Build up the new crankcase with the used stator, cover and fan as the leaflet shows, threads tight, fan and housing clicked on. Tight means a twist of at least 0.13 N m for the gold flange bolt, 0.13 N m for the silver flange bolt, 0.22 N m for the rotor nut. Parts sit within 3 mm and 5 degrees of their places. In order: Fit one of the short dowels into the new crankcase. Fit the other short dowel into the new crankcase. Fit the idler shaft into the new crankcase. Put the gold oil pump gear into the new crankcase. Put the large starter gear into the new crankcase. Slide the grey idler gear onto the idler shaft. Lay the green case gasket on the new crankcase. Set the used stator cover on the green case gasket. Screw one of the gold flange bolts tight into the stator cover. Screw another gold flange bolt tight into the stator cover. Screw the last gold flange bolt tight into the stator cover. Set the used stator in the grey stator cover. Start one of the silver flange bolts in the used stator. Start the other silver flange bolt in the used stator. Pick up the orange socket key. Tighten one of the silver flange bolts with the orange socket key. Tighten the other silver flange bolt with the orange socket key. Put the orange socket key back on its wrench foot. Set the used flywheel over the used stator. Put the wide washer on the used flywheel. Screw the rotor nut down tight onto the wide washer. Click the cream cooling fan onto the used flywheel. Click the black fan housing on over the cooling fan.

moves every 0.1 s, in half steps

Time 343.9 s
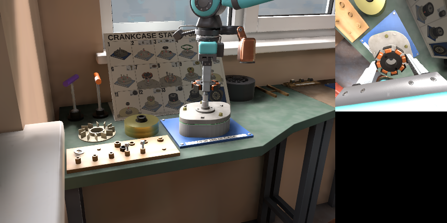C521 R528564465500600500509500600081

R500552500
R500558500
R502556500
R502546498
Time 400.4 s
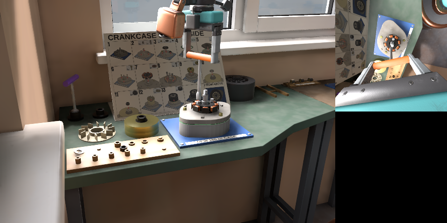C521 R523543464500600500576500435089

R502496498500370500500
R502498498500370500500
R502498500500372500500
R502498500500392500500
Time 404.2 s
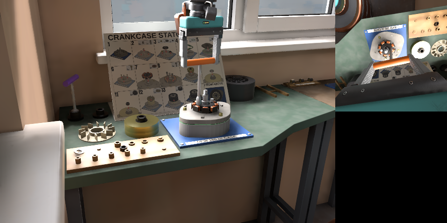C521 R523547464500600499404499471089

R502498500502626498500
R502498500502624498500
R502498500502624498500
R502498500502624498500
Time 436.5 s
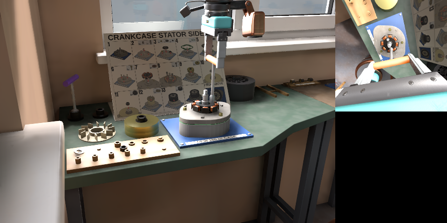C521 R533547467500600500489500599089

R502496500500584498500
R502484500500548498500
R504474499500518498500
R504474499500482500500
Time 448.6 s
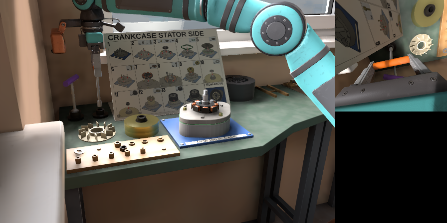C521 R443559495500600499530499404089

R502496498
hold
hold
hold
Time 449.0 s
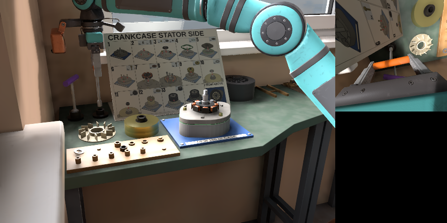C521 R443559495501600499530499404089

R502508498
R502520498
R502528498
R502526498
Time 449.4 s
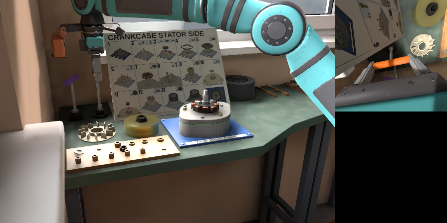C521 R443564495501600499530499404089

R502520498
R502516498
R502508498
R502502498
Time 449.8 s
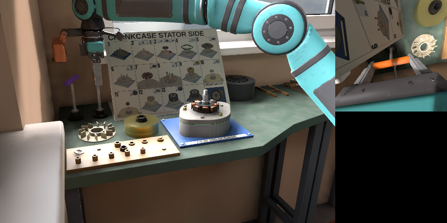C521 R443566495501600499530499404089

hold
R502500498
hold
R502502498500500500515
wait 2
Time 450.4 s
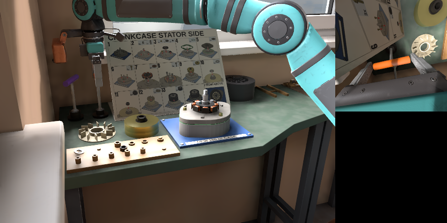C521 R443567495501600499530499404104

hold
R502492498
R502474498
R503454495
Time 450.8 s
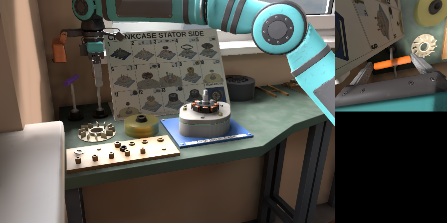C521 R443566495501600499530499404104

R508440485
R517442469500502502460
R532462436502502502460
R552482407502502500460
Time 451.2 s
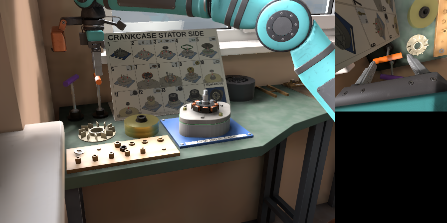C521 R445557490500600499529499404074

R576504393500502500470
R595514398500504500500
R612524415
R621532430500504500500
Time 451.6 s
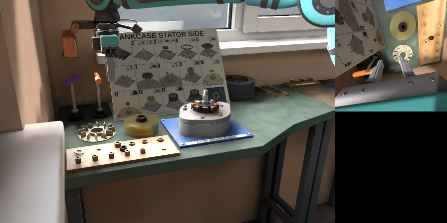C521 R461559472500600500527500404044

R617550445
R602566455500504500500
R570578471
R540574484
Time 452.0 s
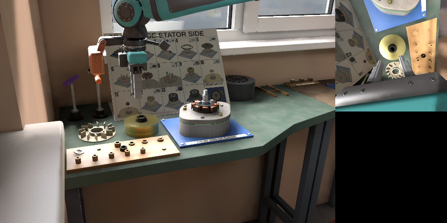C521 R479571464500600500525500403044

R517550493
hold
hold
hold
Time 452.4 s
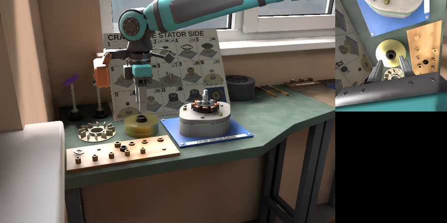C521 R481577463500600500525500403044

hold
hold
hold
R500520500
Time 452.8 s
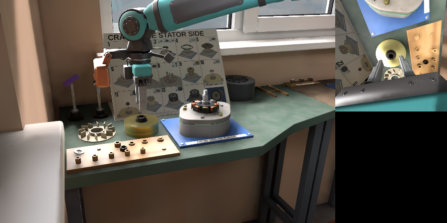C521 R481577463500600500525500403044

R500542500
R500554500
R500546498
R502526498
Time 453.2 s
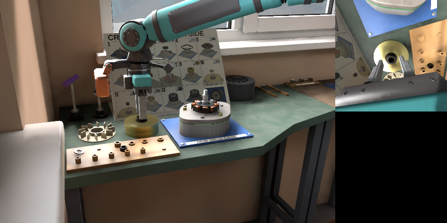C521 R481585463500600500525500403044

R502510498
hold
hold
R502498500500500500460
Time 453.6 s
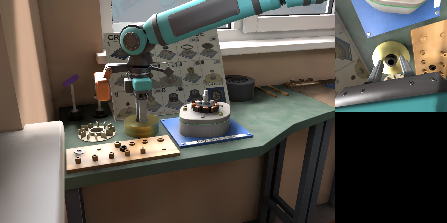C521 R481587463500600500525500403044

R502498500500500500460
R502498500500500500460
R500498498500500500473
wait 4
R502484498
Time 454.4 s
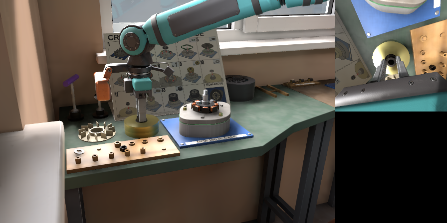C521 R481587463500600500525500403028

R502466498
R502434500
R504404499
R508376499
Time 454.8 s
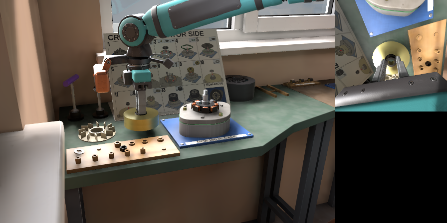C521 R481579463501600500525500403028

R518366499
R536372500
R557390501
R579412502
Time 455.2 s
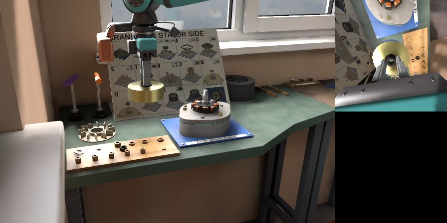C521 R486558464500600500525500403028

R598434503
R616458504
R628476504
R636490505
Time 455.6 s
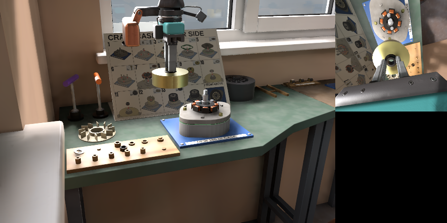C521 R505550464500600500525500403028

R634500505
R612510504
R583516501
R545512501
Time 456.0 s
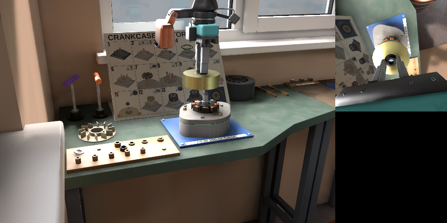C521 R526552465500600500525500403028

R520504499
hold
hold
hold
R502512500
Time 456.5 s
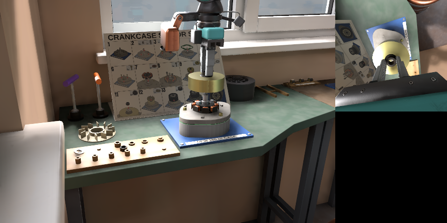C521 R528553465500600500525500403028

R502532500
R502554500
R500558498
R502552498
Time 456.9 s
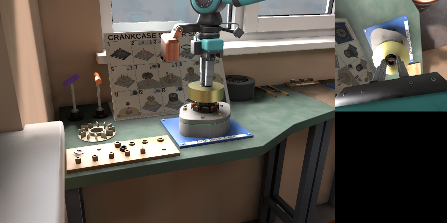C521 R528562466500600500525500403028

R502538498
R502528498
R502522498
R502514498
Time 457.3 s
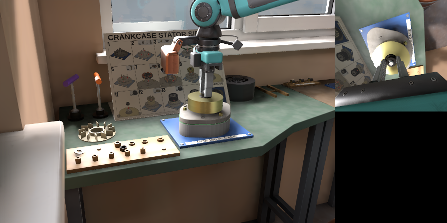C521 R528570465500600500525500403028

hold
hold
R502500500500500500510
hold
